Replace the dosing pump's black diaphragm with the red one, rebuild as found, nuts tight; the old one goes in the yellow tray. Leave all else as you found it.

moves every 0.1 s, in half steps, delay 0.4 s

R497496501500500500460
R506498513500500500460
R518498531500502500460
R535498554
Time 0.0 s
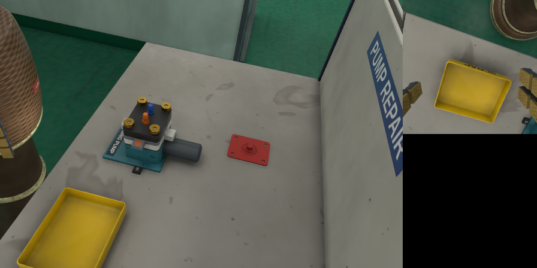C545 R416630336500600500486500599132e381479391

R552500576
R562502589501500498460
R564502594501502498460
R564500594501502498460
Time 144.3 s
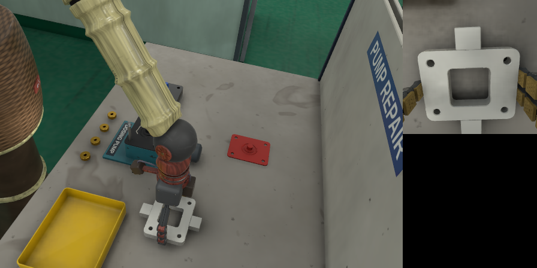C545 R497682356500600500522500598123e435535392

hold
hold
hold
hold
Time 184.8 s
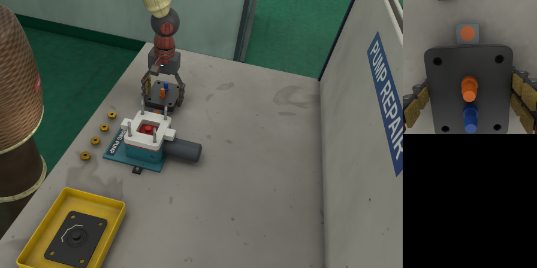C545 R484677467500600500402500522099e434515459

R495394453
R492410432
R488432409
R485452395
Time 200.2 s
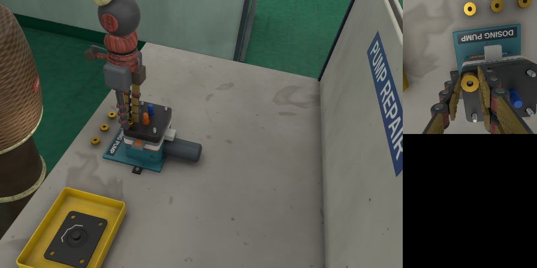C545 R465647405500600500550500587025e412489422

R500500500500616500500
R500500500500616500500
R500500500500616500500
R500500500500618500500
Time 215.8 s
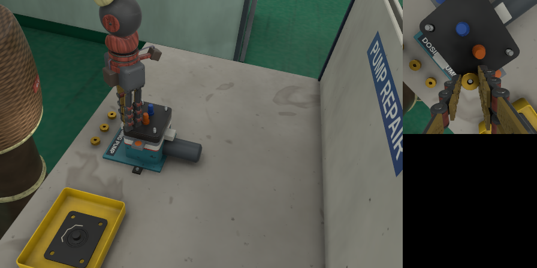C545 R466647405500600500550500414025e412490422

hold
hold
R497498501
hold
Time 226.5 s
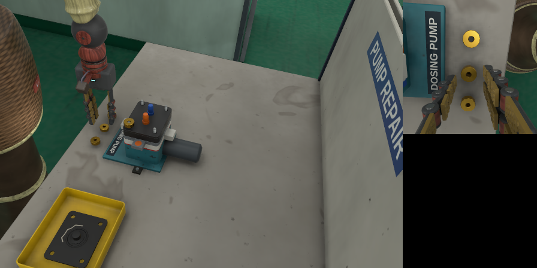C545 R442671430500600500401500511040e417500433

R502526501500504500500
R500528500
R500520500
R498514499
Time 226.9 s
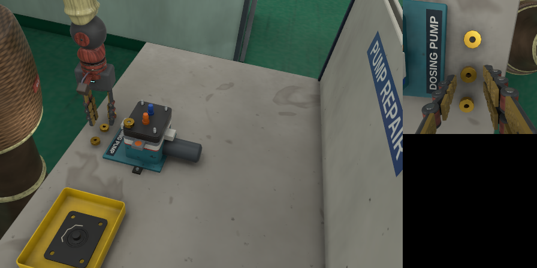C545 R441671430500600500400500509040e417500433

R496512500
hold
hold
hold
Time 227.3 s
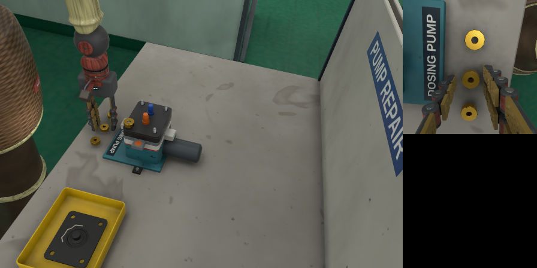C545 R442678430500600500401500511040e421506433

R498498499500500500474
hold
hold
hold
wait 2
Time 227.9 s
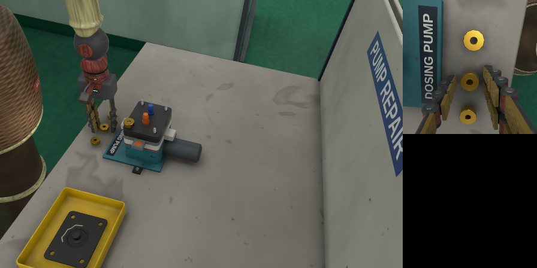C545 R442679430500600500401500511040e422507432

hold
hold
hold
hold
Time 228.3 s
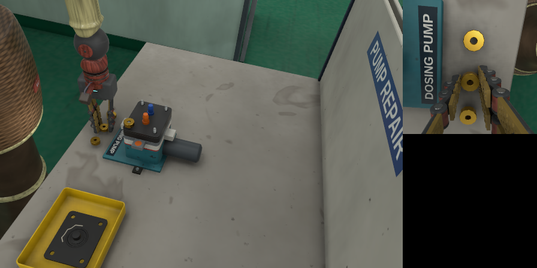C545 R442679430500600500401500511026e422507432

hold
hold
R498476499
R498452499500498500500
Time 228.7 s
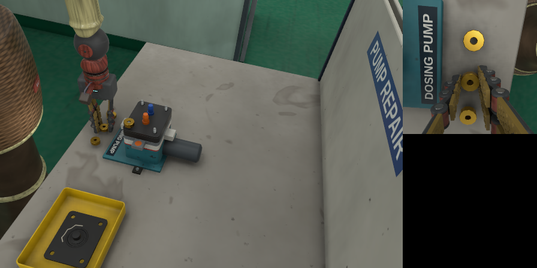C545 R442679430500600500401500511025e422507432

R497422501500488500500
R497404501500476500500
R506390500500470500500
R516390498502470501500
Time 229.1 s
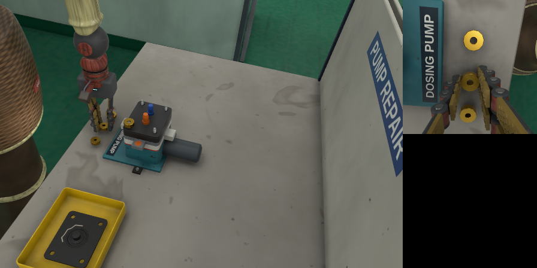C545 R442674430500600500401500511024e419503433

R535396494501470503500
R553408491499468502500
R577428489500468500500
R593448487500468500500
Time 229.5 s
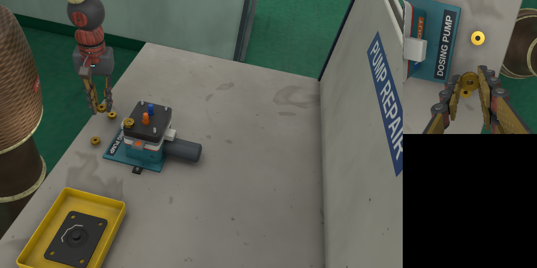C545 R443653430501600500400501492024e406487435

R603468485500470500500
R605482483500470500500
R605490483501470498500
R598496485501470498500
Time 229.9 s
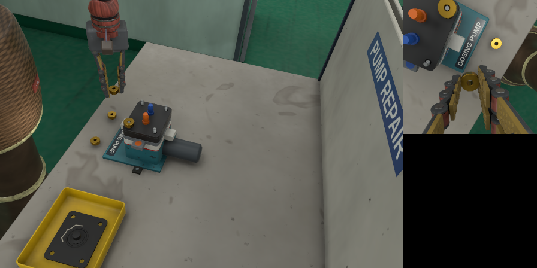C545 R458638428500600500405500469024e402481436

R580506488501470498500
R558516490499468497500
R530524495499468497500
R507528498499472497500
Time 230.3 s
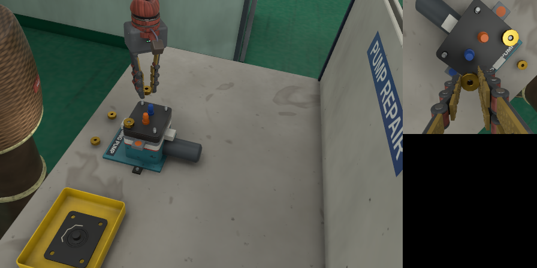C545 R480636425499600500414499449024e414487434

R495520502501482498500
hold
hold
R498496499
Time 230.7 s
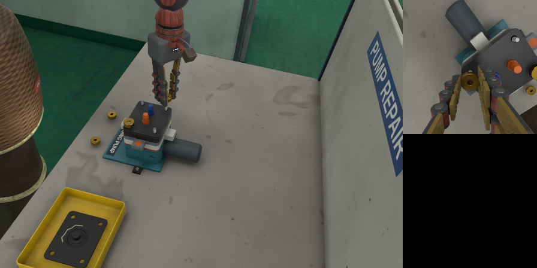C545 R489641424499600500427499432024e420493433

hold
hold
hold
R498496499
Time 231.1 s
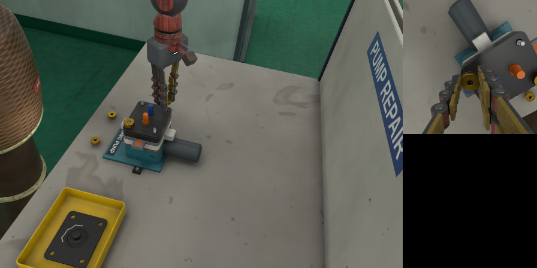C545 R488642424500600500429500429024e421493433

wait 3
R497502501500486500500
R496506500500470500500
R496508500500462500500
R497506501501462498500
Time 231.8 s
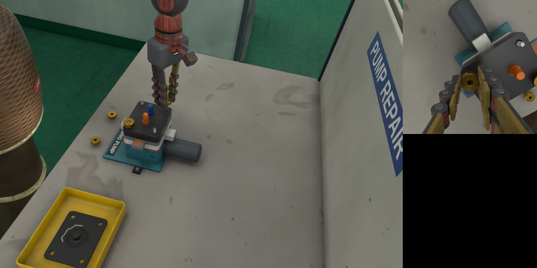C545 R489643423500600500429500429024e421493433

R497506501501462498500
R498508499498464499500
R498508499498478499500
R498506499500492500500
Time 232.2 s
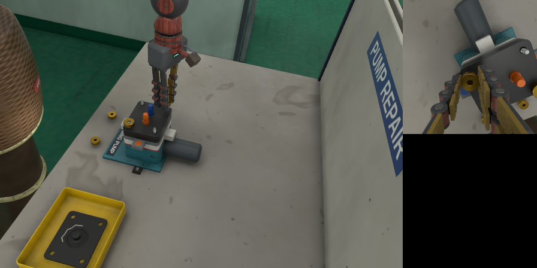C545 R488644423500600500442500418024e422494433

hold
R498498499
hold
hold
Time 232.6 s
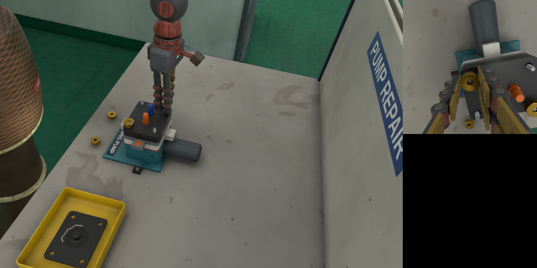C545 R488646424500600500463500407024e423495433

R498498499500546500500
R498498499500592500500
R498498499500614500500
R498498499500614500500
R498498499500616500500
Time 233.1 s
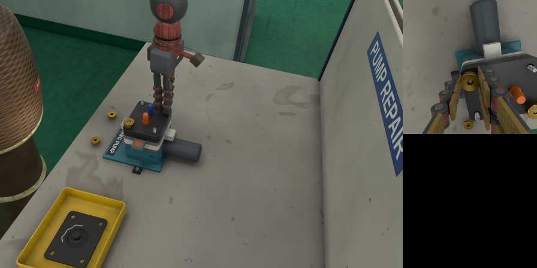C545 R488647424500600500464500407024e423496433

R498498499500616500500
R499498497500616500500
R499498497500614500500
R499498497500614500500
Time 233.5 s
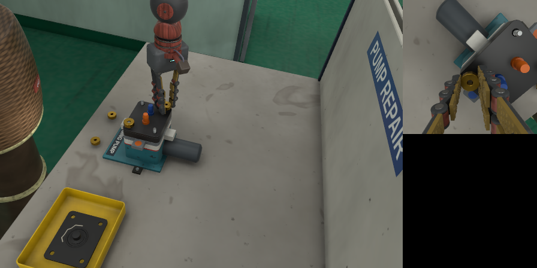C545 R488647424500600500407500464024e423496433

R498498499500616500500
R498498499500616500500
R498498499500614500500
R498498499500614500500
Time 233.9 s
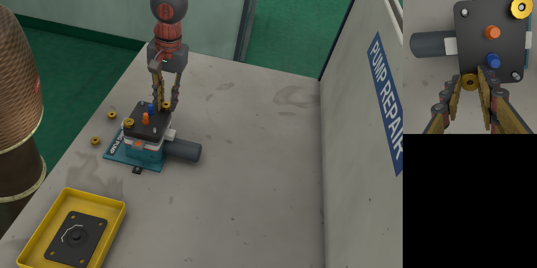C545 R489647424500600500407500536024e423496433

R498498499500616500500
R496498499500616500500
R496498499500616500500
R496498499500614500500
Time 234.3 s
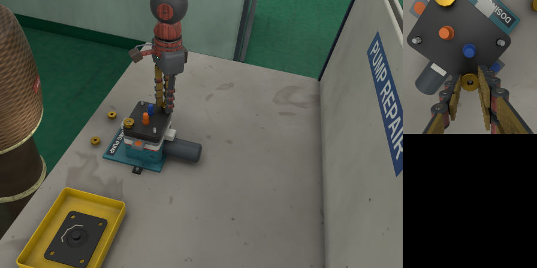C545 R489647423500600500464500593024e423496433

R498498499500614500500
R498498499500616500500
R498498499500616500500
R498498499500616500500
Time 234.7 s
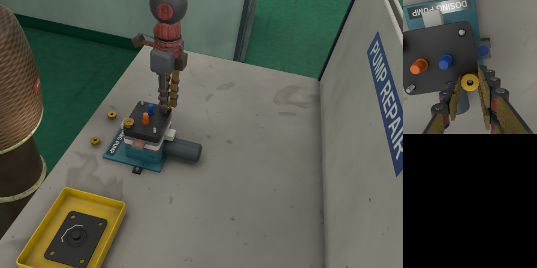C545 R489647423501600500554500584024e423496433

R498498499500614500500
R498498499500614500500
R498498499500616500500
R498498499500616500500
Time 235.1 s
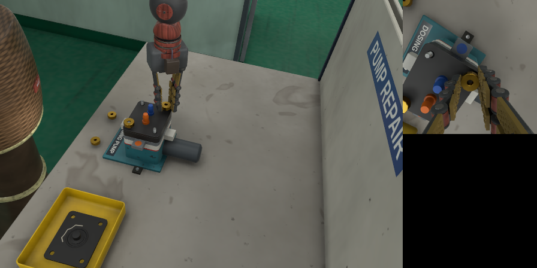C545 R488647423500600500596500527024e423496433

R498498499500616500500
R498498499500614500500
R498498499500606500510
R498498499500568500507
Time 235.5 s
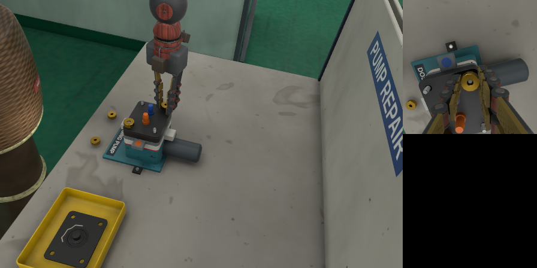C545 R488647423500600500585500447024e423496433

R498498499500528500500
hold
hold
hold
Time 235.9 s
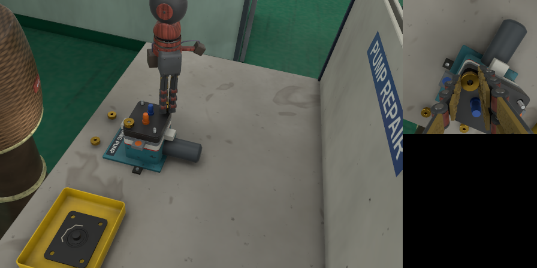C545 R488647424500600500520500402024e423496433

hold
hold
hold
hold
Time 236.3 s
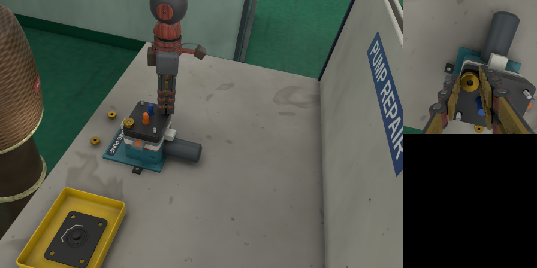C545 R488647423500600500508500400031e423496433

R497496501500454500500
R497496501500408500500
R498496499500386500500
R498496499500384500500
R498496499500384500500
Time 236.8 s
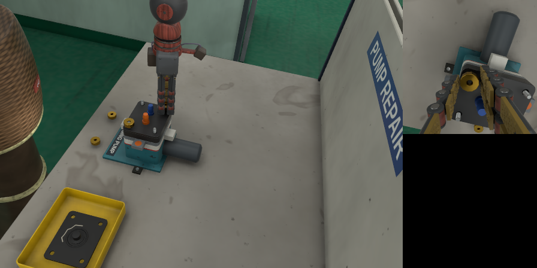C545 R488647423500600500511500401032e423496433

R497496501500386500500
R497496501500386500500
R497496501502384501500
R498496499502384501500
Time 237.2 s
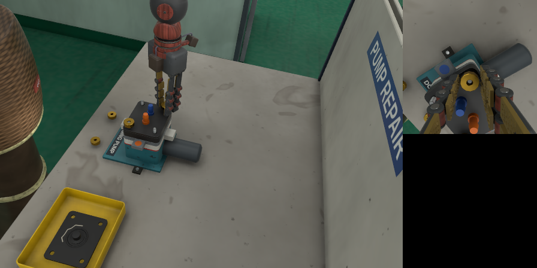C545 R488647423500600499580500440032e423496433

R498496499501386498500
R498496499501386498500
R497496501500384500500
R498494499500384500500
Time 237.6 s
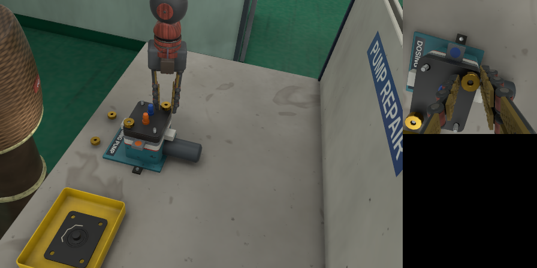C545 R488647423500600500598500519032e423496433

R499496502500386500500
R498496499500386500500
R497496501500384500500
R498496499501384498500
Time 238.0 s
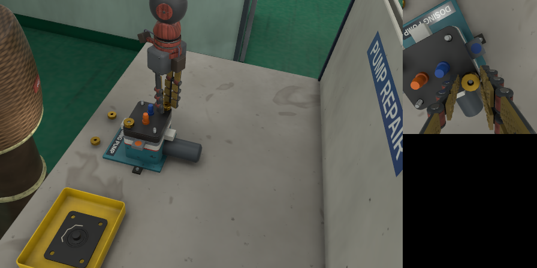C545 R488647423500600500543500590032e423496433

R499496502501386498500
R497496501498386499500
R497494501498384499500
R497496501500384500500
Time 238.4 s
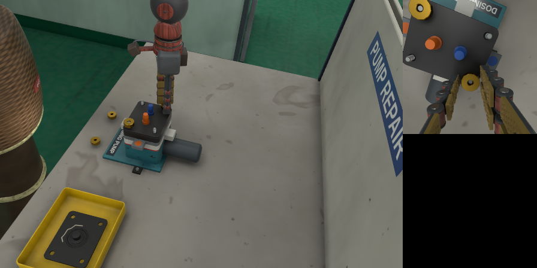C545 R488647423500600500472500596032e423496433

R500496500500386500500
R500496500500386500500
R497496501500386500500
R497496501500386500500
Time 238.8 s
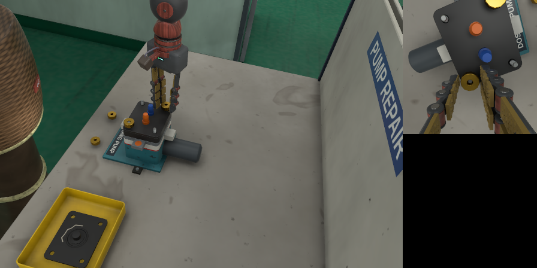C545 R488646423500600500406500535032e422496433

R497496501501384498487
R497494501501384498500
R496496500500392500500
R497496501500432500500
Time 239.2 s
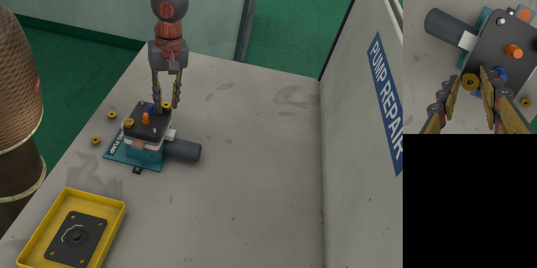C545 R489646423500600500407500464032e423496433

R497496501500474500500
R498496499
hold
hold
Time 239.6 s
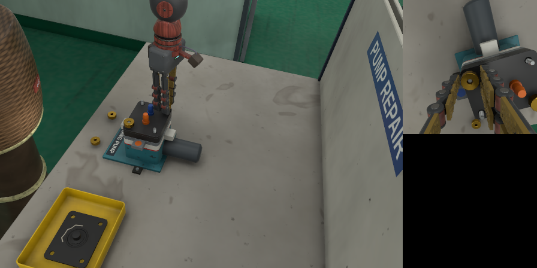C545 R488646424500600500462500408029e422495433

hold
R498496499500546500504
R498496499500592500500
R498496499500614500500
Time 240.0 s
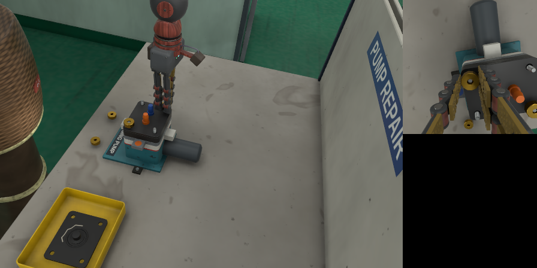C545 R489646424500600500464500407025e422495433

R498496499500614500500
R498496499500616500500
R498496499500616500500
R498496499500616500500
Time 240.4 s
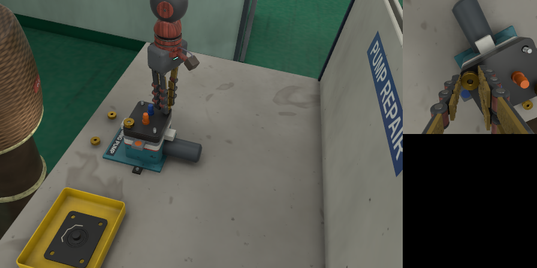C545 R489646424500600500429500430025e422495433

R497496501500614500500
R497496501500614500500
R497496501500614500500
R497496501500616500500
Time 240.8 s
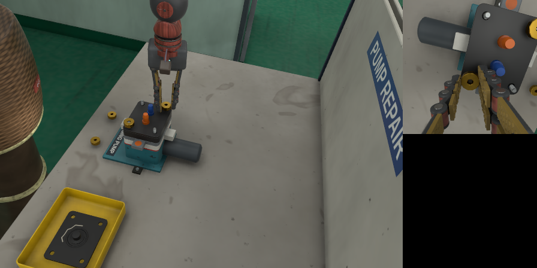C545 R489646423500600500401500516025e422495433

R497496501500616500500
R497496501500616500500
R497496501500616500500
R497496501500614500500
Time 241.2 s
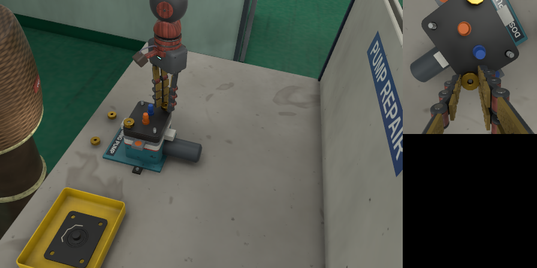C545 R489646423500600500437500577025e422495433

R497496501500614500500
R499496502500616500500
R499496502500616500500
R500496500500616500500
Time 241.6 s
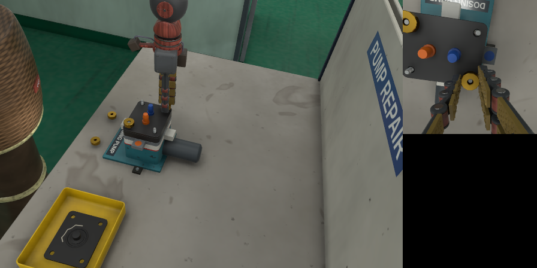C545 R488646423500600500525500597025e422495433

R500496500500614500500
R500496500500614500500
R500496500498616499500
R500496500498616499500
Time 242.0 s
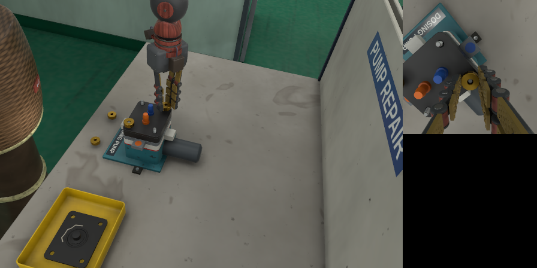C545 R488646423500600500589500546025e422496433

R500496500498614499500
R498496499501614498500
R498498499501616498500
R498498499500616500500
